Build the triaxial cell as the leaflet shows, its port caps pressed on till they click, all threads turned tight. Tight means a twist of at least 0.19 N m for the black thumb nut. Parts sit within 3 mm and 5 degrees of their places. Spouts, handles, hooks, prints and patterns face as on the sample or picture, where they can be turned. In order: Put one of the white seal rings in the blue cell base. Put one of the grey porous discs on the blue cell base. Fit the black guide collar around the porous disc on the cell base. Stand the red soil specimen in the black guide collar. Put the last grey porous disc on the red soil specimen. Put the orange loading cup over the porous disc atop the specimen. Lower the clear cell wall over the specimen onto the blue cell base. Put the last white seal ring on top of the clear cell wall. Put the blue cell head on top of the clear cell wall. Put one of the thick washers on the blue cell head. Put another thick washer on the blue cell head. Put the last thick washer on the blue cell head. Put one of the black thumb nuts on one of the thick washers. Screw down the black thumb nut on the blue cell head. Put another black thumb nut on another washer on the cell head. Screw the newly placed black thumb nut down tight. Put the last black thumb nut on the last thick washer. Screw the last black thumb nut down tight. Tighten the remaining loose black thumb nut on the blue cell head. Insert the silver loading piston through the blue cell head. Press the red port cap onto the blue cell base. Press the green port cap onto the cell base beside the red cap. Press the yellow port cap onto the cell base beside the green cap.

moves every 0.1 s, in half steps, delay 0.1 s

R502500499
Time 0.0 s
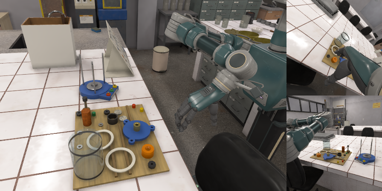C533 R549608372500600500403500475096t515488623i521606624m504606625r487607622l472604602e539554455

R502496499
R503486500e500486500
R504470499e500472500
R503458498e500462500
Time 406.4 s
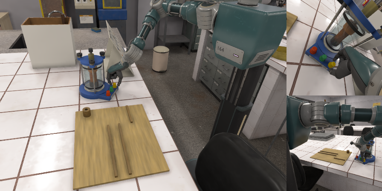C533 R464650503499600501401499516017t515525624i515570625m507544567r490541559l478541553e526552556

Ri500498500r500500504l501499504
Rm499500502r500500502
Rr500500502
R504492499l500500501
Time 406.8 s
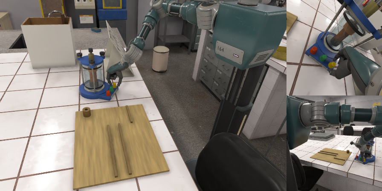C533 R464650503499600501401499516017t515524624i515569625m506543573r490541565l479539559e526552556

R507470500m500500501r500499501
R514448502
R528442501
R541440501
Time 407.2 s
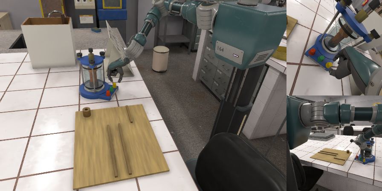C533 R465642504499600501401498516017t515524624i515569625m506543574r490540566l478539559e530550558

R552430503
R558420504
R559416505
R555424503e571486524
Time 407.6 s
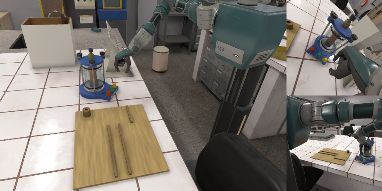C533 R476627505498600501401498516017t515524624i515569625m506543574r490540566l478539559e542546564

R538448501
R520472500
R507488500
hold
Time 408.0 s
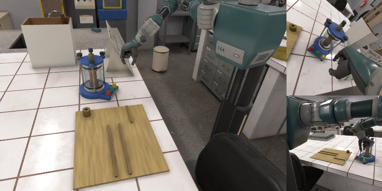C533 R484617506498600501401498516017t515524624i515569625m506543574r490540566l478539559e553543568

hold
hold
hold
hold
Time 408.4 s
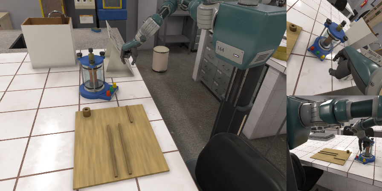C533 R483617506499600501401498516017t515524624i515569625m506543574r490540566l478539559e553543568

hold
hold
hold
hold
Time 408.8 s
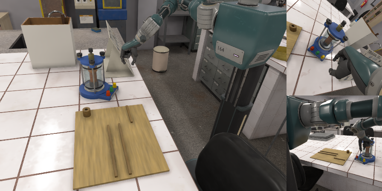C533 R483617506499600501401498516017t515524624i515569625m506543574r490540566l478539559e553543568

done
